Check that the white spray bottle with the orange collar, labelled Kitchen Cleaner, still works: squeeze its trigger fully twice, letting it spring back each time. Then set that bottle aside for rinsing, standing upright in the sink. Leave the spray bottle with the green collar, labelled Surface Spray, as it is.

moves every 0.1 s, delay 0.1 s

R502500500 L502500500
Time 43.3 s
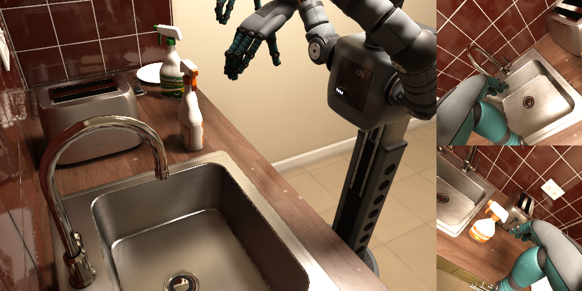C536 R514573507500600500410500457096t515488623i521606624m504606625r487607622l472604602e563555571 L515576430500600500590500543096t515512623i521394624m504394625r487393622l472396602e589561412

R502500501 L501501503498502500500
R501499503 L499502508495506500500
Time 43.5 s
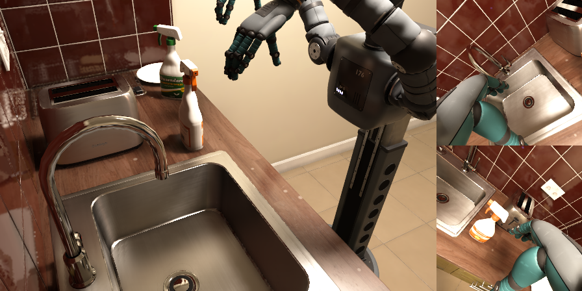C536 R514573507500600500410500457096t515488623i521606624m504606625r487607622l472604602e563556571 L516576430500600500590500543096t515512623i521394624m504394625r487393622l472396602e589561412

R500499507 L498504515492511500500
R500500511 L497506522489515499500
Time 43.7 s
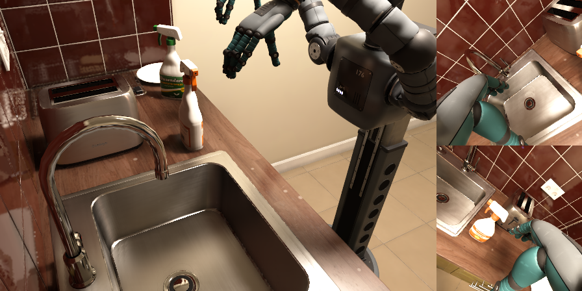C536 R514573508501600500410500457096t515488623i521606624m504606625r487607622l472604602e563556572 L515577433500600495593502537096t515512623i521394624m504394625r487393622l472396602e589561413

R499500514 L495507526486517500500
R498499517 L495508528485519501500
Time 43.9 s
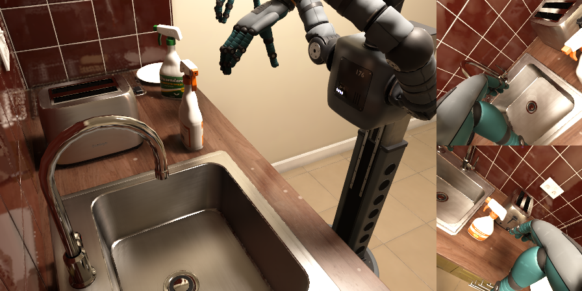C536 R513573511501600500410500457096t515488623i521606624m504606625r487607622l472604602e563557573 L514578438499599485597504525096t515512623i521394624m504394625r487393622l472396602e587561414

R498499520 L496508528485520502500
R499500521 L496508527486520503500
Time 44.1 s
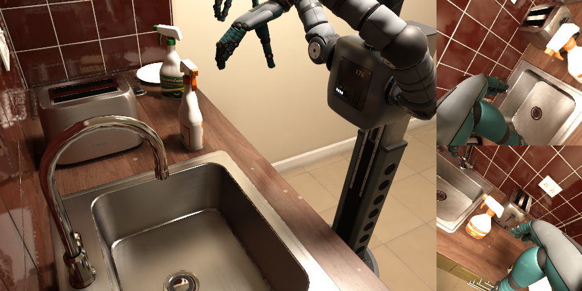C536 R513573515501600500410500457096t515488623i521606624m504606625r487607622l472604602e563559575 L512580444495596474599508510096t515512623i521394624m504394625r487393622l472396602e586561416

R498500522 L496508526486520505500e497500504
R498500523 L497509527486520507500e498500503
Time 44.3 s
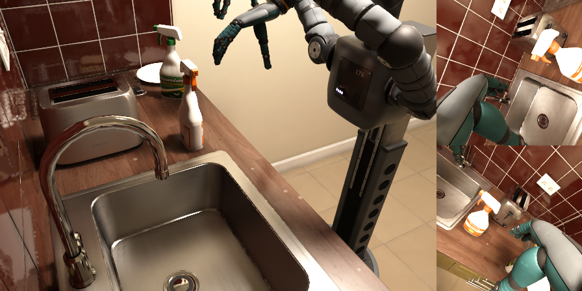C536 R512573520501600499410500457096t515488623i521606624m504606625r487607622l472604602e563561578 L511582449488593465599511494096t515512623i521394624m504394625r487393622l472396602e585561417

R498499523 L497509527487520508500e497501501
R498499522 L497509526488520508500
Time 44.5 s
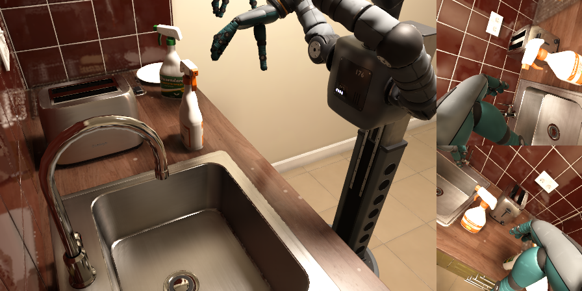C536 R511573525501600500410500457096t515488623i521606624m504606625r487607622l472604602e563564580 L509583455476588458596515477096t515512623i521394624m504394625r487393622l472396602e585561418

R498500521 L497509526488519509500
R498500519 L497509526489519511500
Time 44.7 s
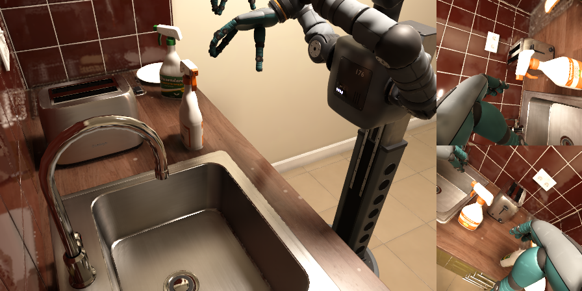C536 R511573530500600499410500457096t515488623i521606624m504606625r487607622l472604602e563566582 L508585461464581454590518461096t515512623i521394624m504394625r487393622l472396602e584561418

R498499517 L497510525490520512500
R499499514 L497510523491520512500
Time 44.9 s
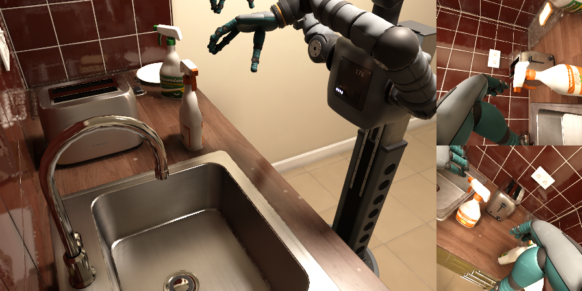C536 R510573535500600499410500457096t515488623i521606624m504606625r487607622l472604602e563568584 L507587467450574454582522447096t515512623i521394624m504394625r487393622l472396602e583562418

R500500510 L497509523492520513500
R501500507 L498509523493519513500
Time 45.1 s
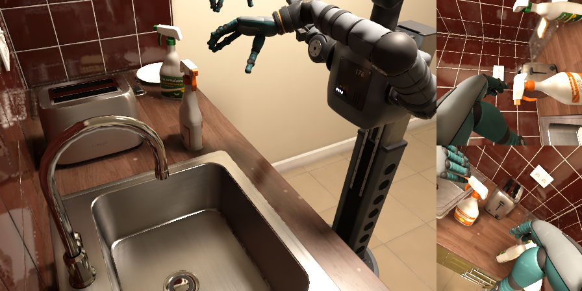C536 R509573538500600500410500457096t515488623i521606624m504606625r487607622l472604602e563570585 L505589473437565458570525433096t515512623i521394624m504394625r487393622l472396602e582564416

R501499504 L498509521495518512500
L498508518496516511500
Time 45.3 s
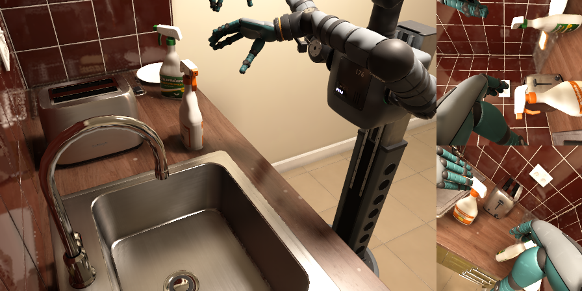C536 R509573539500600500410500457096t515488623i521606624m504606625r487607622l472604602e563571585 L504591478425557465557528423096t515512623i521394624m504394625r487393622l472396602e581567415

L498506514497512509500e495511496
L499504511498509507500
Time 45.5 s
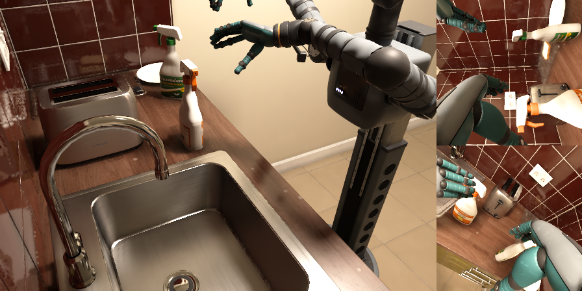C536 R509573539500600500410500457096t515488623i521606624m504606625r487607622l472604602e563571585 L503592482418550472546530416096t515512623i521394624m504394625r487393622l472396602e579570413

L501502507499506505500
hold
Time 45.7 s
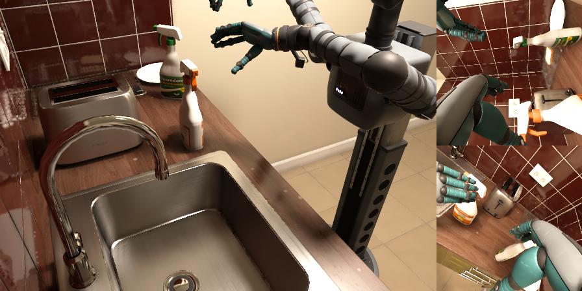C536 R509573539500600500410500457096t515488623i521606624m504606625r487607622l472604602e563571585 L502593485414545477539530413096t515512623i521394624m504394625r487393622l472396602e579572413

hold
hold
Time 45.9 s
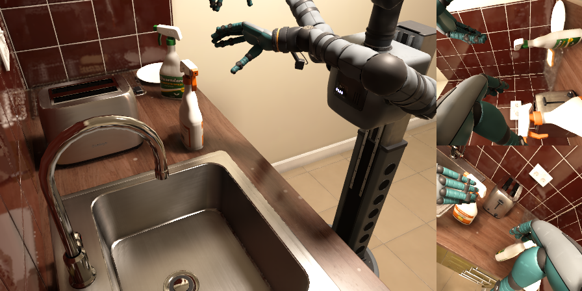C536 R509573539500600500410500457096t515488623i521606624m504606625r487607622l472604602e563570585 L502593485413544478538531413096t515512623i521394624m504394625r487393622l472396602e578573412

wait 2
R503500499
R504499499 L502499499
R503499499
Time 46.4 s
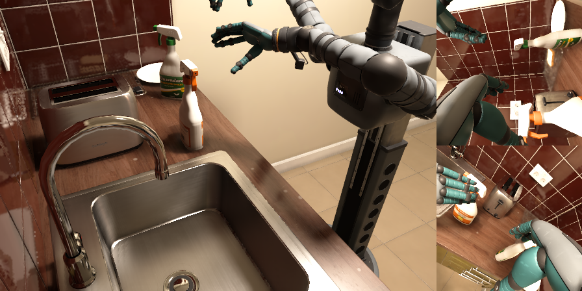C536 R509573539500600500410500457096t515488623i521606624m504606625r487607622l472604602e563571585 L502593485413544478538531413096t515512623i521394624m504394625r487393622l472396602e578573412

hold
hold
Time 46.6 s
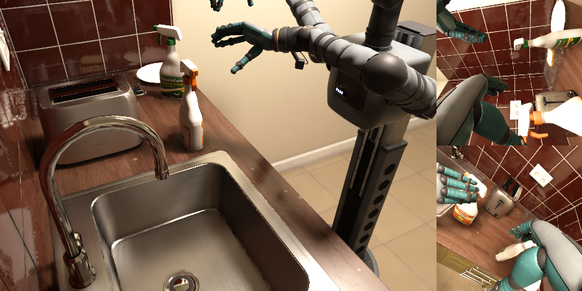C536 R509573539500600500410500457096t515488623i521606624m504606625r487607622l472604602e563571585 L502593485413544478538531413096t515512623i521394624m504394625r487393622l472396602e578573412

L502500499
Li499500500m500508500r500502501
Li497500500m500530494r500525500l501510505
Li495500500m501553474r501555484l504540505
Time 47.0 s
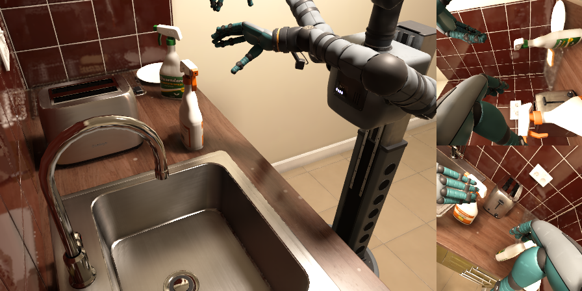C536 R509573539500600500410500457096t515488623i521606624m504606625r487607622l472604602e563570585 L503593485413544478538531413096t515512623i521394624m504399625r487395622l472396602e578573412

Li495500500m502551453r502559458l507562483
Lm502529457r502537446l506551456
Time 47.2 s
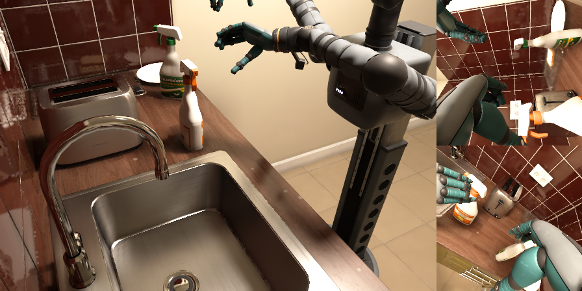C536 R509573539500600500410500457096t515488623i521606624m504606625r487607622l472604602e563570585 L503593485413544478538531413080t515512623i517395624m505439609r488436614l474424610e578573412

Lm501509476r501512463l503524456
Lm500501492r501501485l500502474
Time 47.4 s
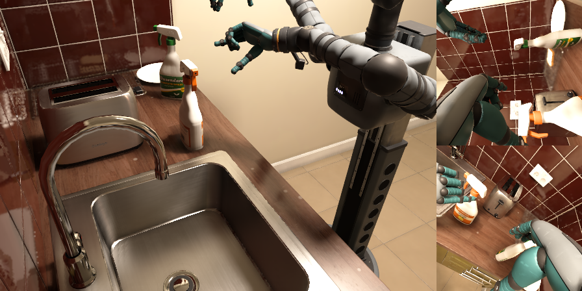C536 R509573539500600500410500457096t515488623i521606624m504606625r487607622l472604602e563570585 L503593485413544478538531413072t515512623i515395624m506456578r489460574l479462576e578573412

Lr501500496l500500494
Lm500500499l501500498
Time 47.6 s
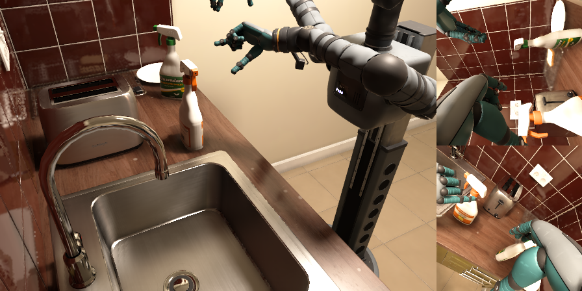C536 R509573539500600500410500457096t515488623i521606624m504606625r487607622l472604602e563570585 L503593485413544478538531413072t515512623i515395624m506456575r490460568l478461562e578573412

L493504498r500500499l501500498
L481510495l500500498
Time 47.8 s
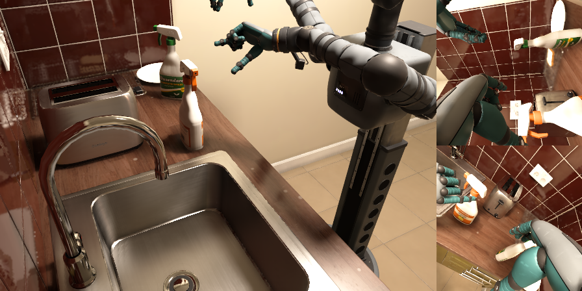C536 R510573539500600500410500457096t515488623i521606624m504606625r487607622l472604602e563570585 L502593485413544478538531413072t515512623i515395624m506456574r490460566l479462562e578573412

L471515493l500499499
L465518491
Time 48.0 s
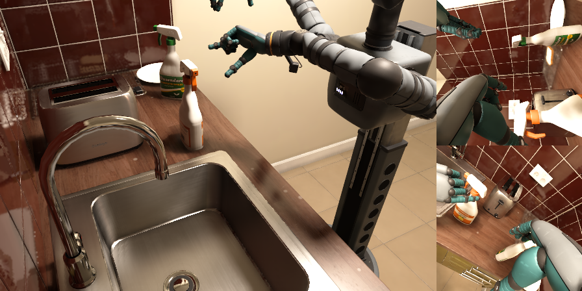C536 R510573539500600500410500457096t515488623i521606624m504606625r487607622l472604602e563570585 L497596484413545478538531413072t515512623i515395624m506456574r490460566l479462560e577575412

L466518491500501500500
L471516491
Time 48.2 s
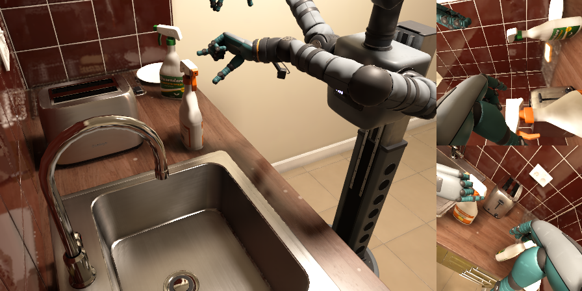C536 R509573539500600500410500457096t515488623i521606624m504606625r487607622l472604602e563570585 L488600482413545478538531413072t515512623i515395624m506456574r490460566l479461560e574579413

L478512493e492510506
L484508495
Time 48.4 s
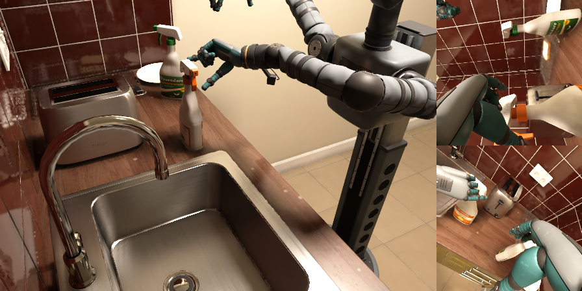C536 R509573539500600500410500457096t515488623i521606624m504606625r487607622l472604602e563570585 L482603480413545478538531413072t515512623i515395624m506456574r490460566l479461560e571583414

L492504496
L498502498
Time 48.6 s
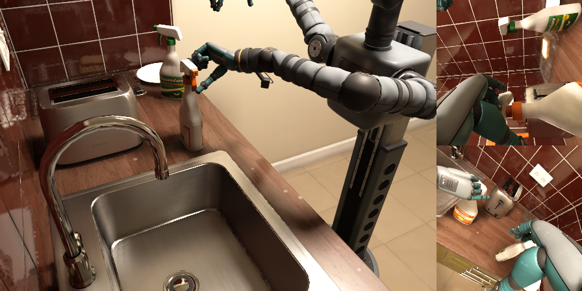C536 R509573539500600500410500457096t515488623i521606624m504606625r487607622l472604602e563571585 L478605480413545478538531413072t515512623i515395624m506456574r490460566l479461560e570584416

hold
hold
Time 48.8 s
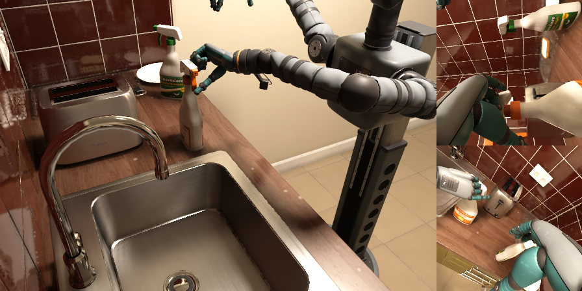C536 R510573539500600500410500457096t515488623i521606624m504606625r487607622l472604602e563571585 L478605479413545478538531413072t515512623i515395624m506456574r490460566l479461560e570585416

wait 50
Lt500496501i500510502
Lt500490502i500516502
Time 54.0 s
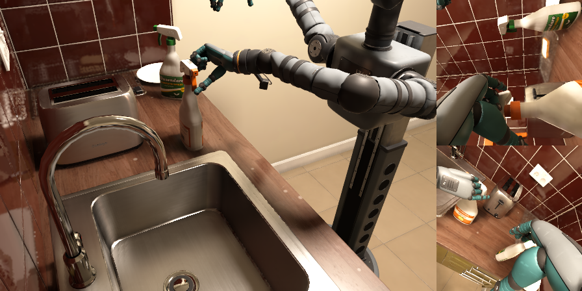C536 R509573539500600500410500457096t515488623i521606624m504606625r487607622l472604602e563571585 L478605480413545478538531413072t515512623i515395624m506456574r490460566l479461560e570585416

Lt500489501i500516501
Lt500487500i500501500
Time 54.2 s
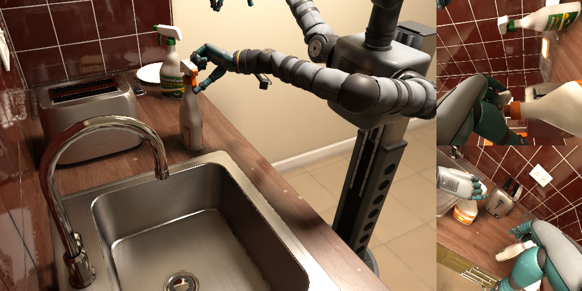C536 R509573539500600500410500457096t515488623i521606624m504606625r487607622l472604602e563571585 L478605480413545478538531413060t515506624i515406625m506456574r490460566l479461560e570585416

Lt500487502i501512501m500500499r500500499l500500499
Lt501470502i502531499m500500497r500500497l500500497
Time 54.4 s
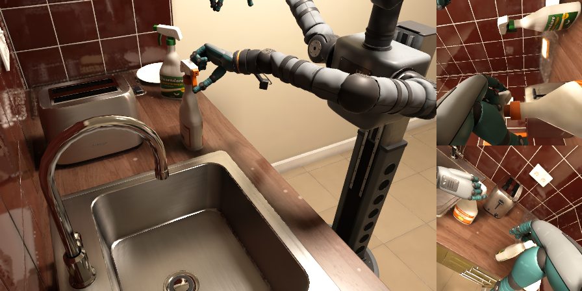C536 R509573539500600500410500457096t515488623i521606624m504606625r487607622l472604602e563571585 L478605480413545478538531413058t515503624i515404625m506456574r490460566l479461560e570585416

Lt502454498i504550493
Lt501454496i504547492m500500497r500500497l501500497
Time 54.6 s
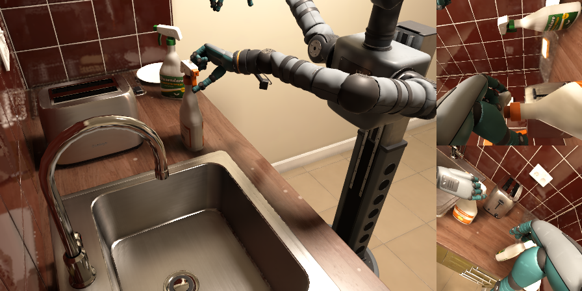C536 R509573539500600500410500457096t515488623i521606624m504606625r487607622l472604602e563571585 L478605480413545479538531413049t518498626i515412626m506456572r490460564l479461558e570585416

Lt498455492i504545489m500500497r500500497l501499497
Lt498456492m500500497r500500497
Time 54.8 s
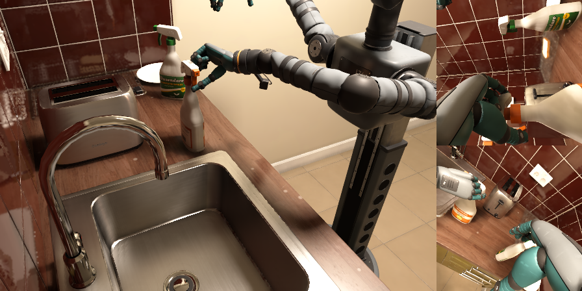C536 R510573539500600500410500457096t515488623i521606624m504606625r487607622l472604602e563571585 L478605480413545479538531413047t518496626i515413626m506456570r490460563l479461557e570585415

Lm500500497r500500497l500500498
Li507545489m500500497r500500497l500500498
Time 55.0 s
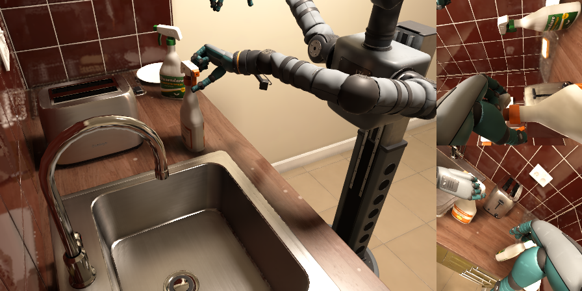C536 R509573539500600500410500457096t515488623i521606624m504606625r487607622l472604602e563571585 L478606479413545478538531413046t517496626i512413625m506456568r490460561l479460555e570585415

hold
Lt498457492m500500497r500499498l500499498
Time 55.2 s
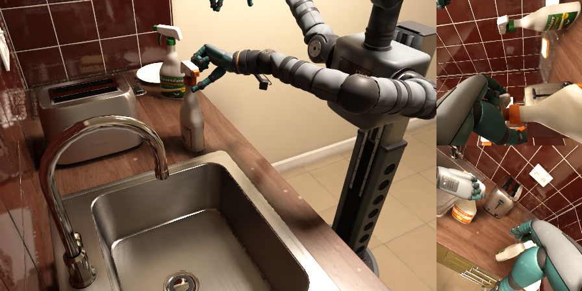C536 R509573539500600500410500457096t515488623i521606624m504606625r487607622l472604602e563571585 L478606479413545478538531413046t517496626i513413626m506456567r490460559l479460554e570585416

hold
L503497500
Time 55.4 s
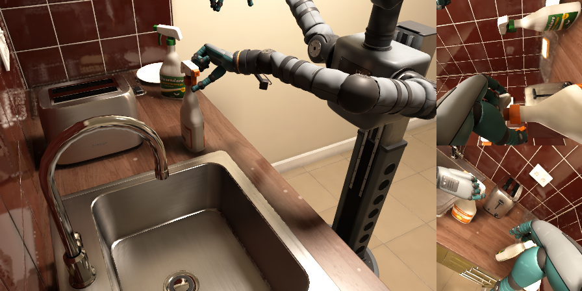C536 R509573539500600500410500457096t515488623i521606624m504606625r487607622l472604602e563571585 L478606480413545478538531413047t517496625i513413626m506456565r490459558l479459552e570585416

Lm500499498r499499499l500499499
hold
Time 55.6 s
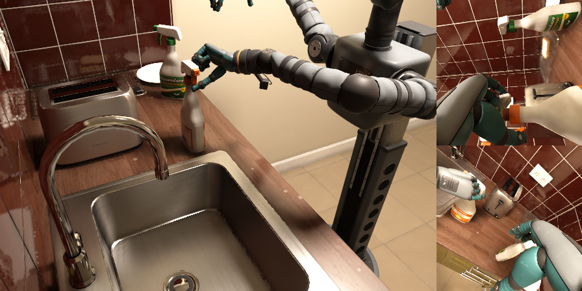C536 R509573539500600500410500457096t515488623i521606624m504606625r487607622l472604602e563571585 L478605480413545478538531413047t516497625i514413626m506456564r490459558l479459552e570585416

hold
Lt499473498i504528497
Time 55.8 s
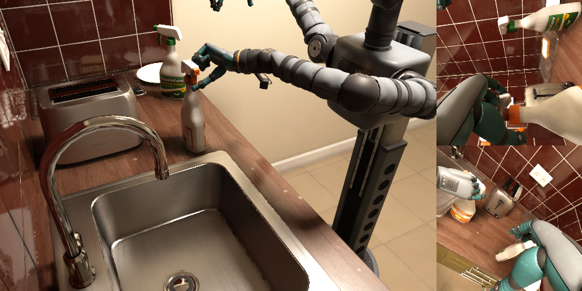C536 R509573539500600500410500457096t515488623i521606624m504606625r487607622l472604602e563571585 L478605480413545478538531413047t515497625i514414626m506455563r490458557l478458551e570585416

Lt500495500i501505500m500500501
Lt500501500i499499500
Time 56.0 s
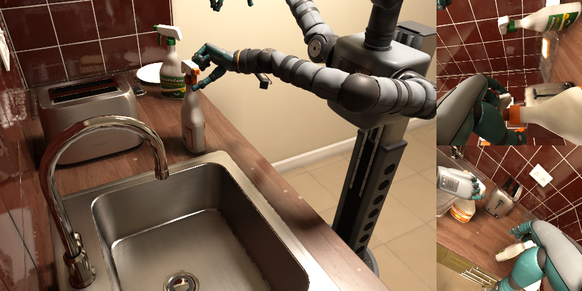C536 R509573539500600500410500457096t515488623i521606624m504606625r487607622l472604602e563571585 L478605480413545478538531413048t515497625i516413626m506455563r490458557l478458551e570585416

Lt500501500i498498500
Lt500497501i498500500
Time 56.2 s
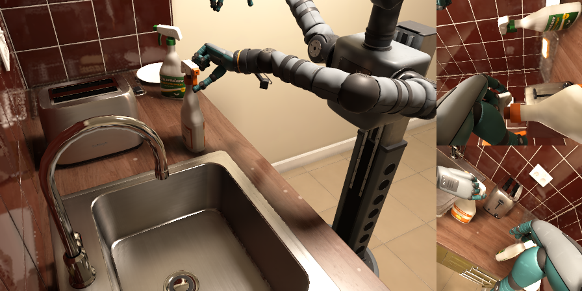C536 R509573539500600500410500457096t515488623i521606624m504606625r487607622l472604602e563571585 L478605480413545478538531413058t516504624i515408625m506455563r490458557l478458551e570585416

Lt499496501i500503500
Lt498501501i500495501m500501503r500500502l500501501
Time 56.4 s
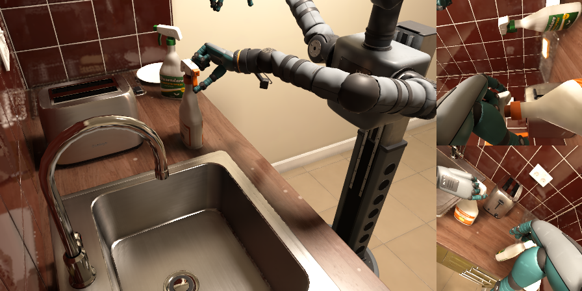C536 R509573539500600500410500457096t515488623i521606624m504606625r487607622l472604602e563571585 L478605480413545478538531413060t517505624i514406625m506455564r490458557l478458551e570585416

Lt498506499i501488498m500501506l501503503
Lt498507498i501487497m500501507r500501506l501502506
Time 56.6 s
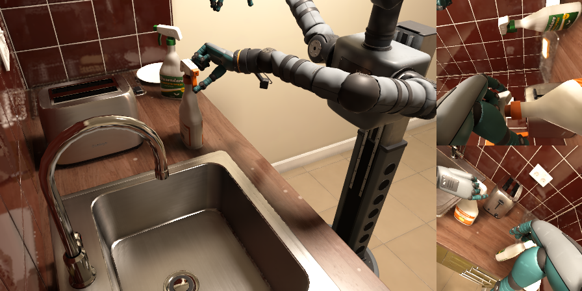C536 R509573539500600500410500457096t515488623i521606624m504606625r487607622l472604602e563571585 L478605480413545478538531413063t516506625i514401626m506456565r490458558l478459552e570585416

Lt500505498i502491496m500500506r500501504
Lt500502499m500500505l500500503
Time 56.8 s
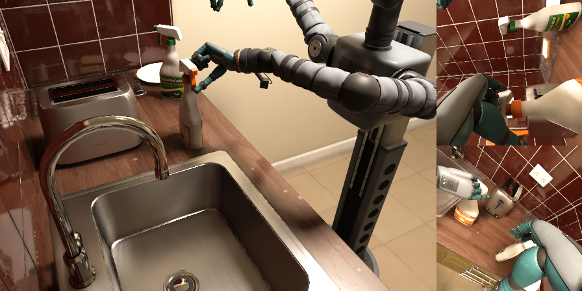C536 R510573539500600500410500457096t515488623i521606624m504606625r487607622l472604602e563571585 L478605480413545478538531413070t515511623i515395624m506456570r490459561l479461556e570584416

Li500498499r500500502l500500502
Li499499499r500500502l500500502
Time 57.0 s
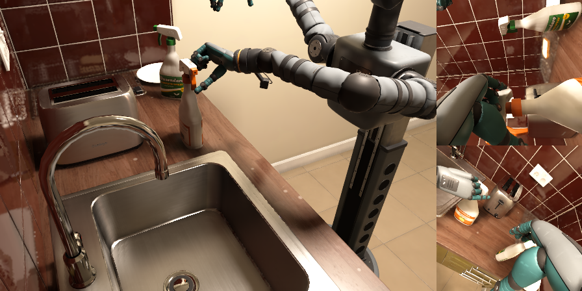C536 R509573539500600500410500457096t515488623i521606624m504606625r487607622l472604602e563571585 L478605480413545478538531413072t515512623i516393623m506456573r490459562l479461557e570584416

Lr500500502
Li500499499r500500502
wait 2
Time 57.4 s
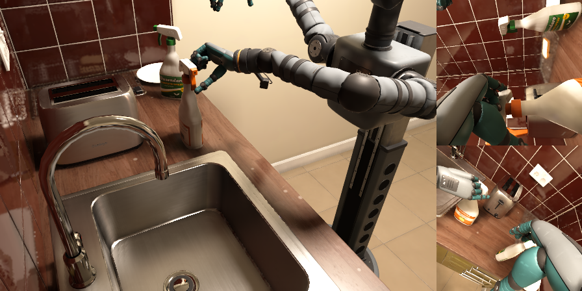C536 R509573539500600500410500457096t515488623i521606624m504606625r487607622l472604602e563571585 L478605480413545478538531413071t515512623i515396624m506456574r490459565l478461559e570585416

hold
Li500496499
hold
Li500496499
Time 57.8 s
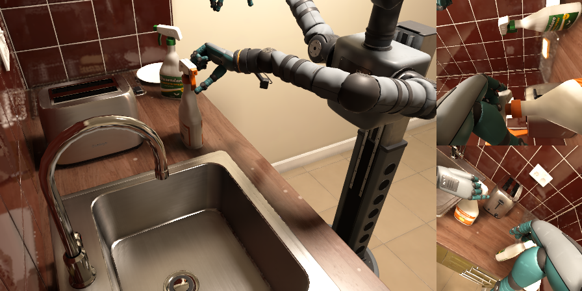C536 R509573539500600500410500457096t515488623i521606624m504606625r487607622l472604602e563571585 L478605480413545478538531413071t515512623i515395624m506456574r490459566l478461559e570585416

Li500499500
Li500502501
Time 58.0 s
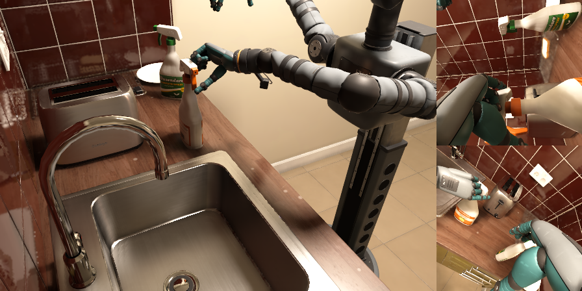C536 R509573539500600500410500457096t515488623i521606624m504606625r487607622l472604602e563571585 L478605480413545478538531413073t515512623i515392623m506456574r490459566l478461559e570585416

Li500503501
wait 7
Li500501500
hold
hold
hold
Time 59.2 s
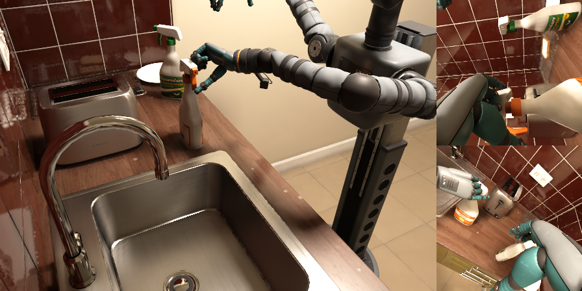C536 R509573539500600500410500457096t515488623i521606624m504606625r487607622l472604602e563571585 L478605480413545478538531413072t515512623i515394623m506456574r490459566l478461559e570585416

Li500499500
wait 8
L501500499
L501501499
hold
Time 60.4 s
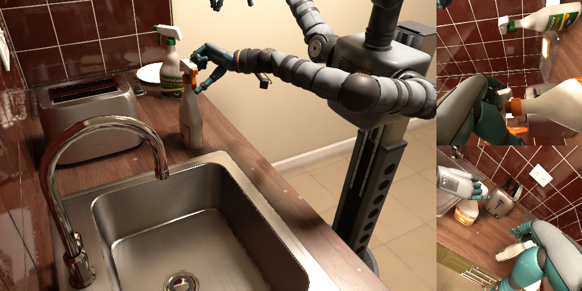C536 R509573539500600500410500457096t515488623i521606624m504606625r487607622l472604602e563571585 L478605480413545478538531413072t515512623i515394623m506456574r490459566l478461559e570585416

hold
Li500501500
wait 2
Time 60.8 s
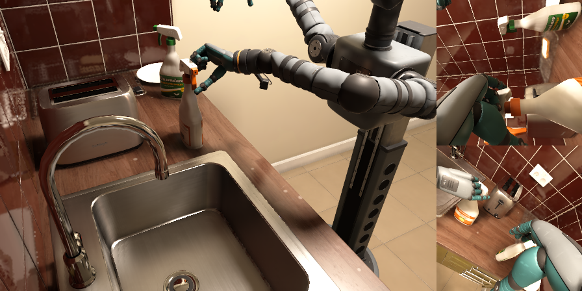C536 R509573539500600500410500457096t515488623i521606624m504606625r487607622l472604602e563571585 L478605480413545478538531413072t515512623i515394623m506456574r490459566l478461559e570585416

Lt500491502i499507503
Lt500485502
Lt500483501i500506502
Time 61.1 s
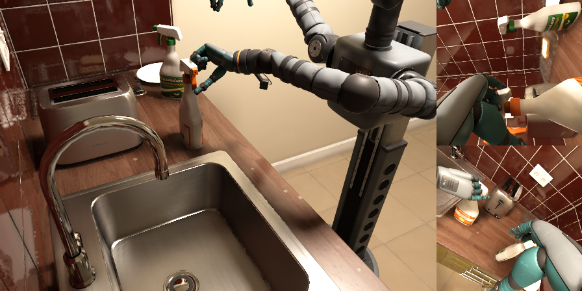C536 R509573539500600500410500457096t515488623i521606624m504606625r487607622l472604602e563571585 L478605480413545478538531413069t515510623i515395624m506456574r490459566l478461559e570585416

Lt500488500i500502501
Lt500493501i500513503
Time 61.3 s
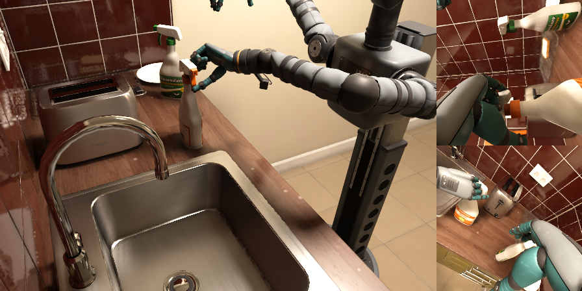C536 R509573539500600500410500457096t515488623i521606624m504606625r487607622l472604602e563571585 L478605480413545478538531413058t515501624i515398625m506456574r490459566l478461559e570585416

Lt501477501i501534503m500500497r500500498l501500498
Lt503459496i503551499r500500497
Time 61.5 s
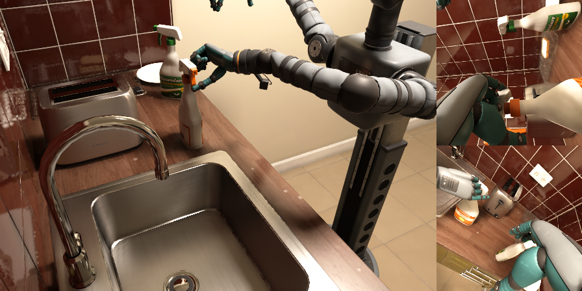C536 R509573539500600500410500457096t515488623i521606624m504606625r487607622l472604602e563571585 L478605480413545478538531413057t515499624i515397625m506456574r490459566l478461559e570585416

Lt503452493i504549496m500500497l501500497
Lt501453490i504540493m500500497r500500497
